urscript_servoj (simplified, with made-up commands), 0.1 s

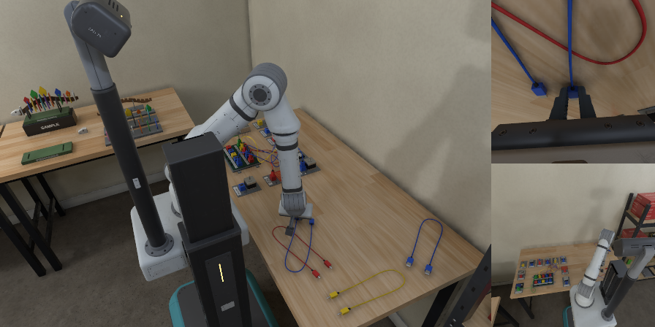R joints 130 38 136 -103 -31 12, -76 -340 22, 40 -30 -86, 60 80 0, 16. Torso joints 497. Base. Camera -808 101 910, 76 -27 -60, -38 -92 -7
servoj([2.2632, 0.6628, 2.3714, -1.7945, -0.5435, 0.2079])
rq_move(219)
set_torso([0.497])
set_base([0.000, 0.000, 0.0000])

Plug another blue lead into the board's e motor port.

servoj([2.2466, 0.5638, 2.4134, -1.7973, -0.5134, 0.2355])
rq_move(254)
